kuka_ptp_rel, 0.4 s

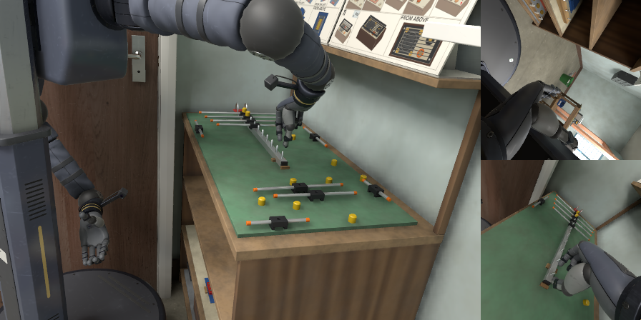R joints 96 100 -116 111 114 -45 -57, 375 -418 885, 1 1 -100, 63 78 1, 14, tips 15 26 124, 15 68 125, 7 43 74, -10 40 66, -22 39 60. L joints -6 4 -58 43 104 -70 12, 0 -103 621, -67 -57 48, 5 61 79, 96, tips 15 12 123, 21 -106 124, 4 -106 125, -13 -107 122, -28 -104 102. Torso joints 695. Base. Camera -488 -865 1217, 77 51 -38, 58 -81 9

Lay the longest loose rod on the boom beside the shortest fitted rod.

R: PTP_REL {A1 -0.12, A2 10.66, A3 2.19, A4 -5.60, A5 5.60, A6 -10.85, A7 -15.85}
R: GRIP(14.5)
L: PTP_REL {A1 0.04, A2 -0.06, A3 0.01, A4 -0.14, A5 0.02, A6 -0.03, A7 -0.07}
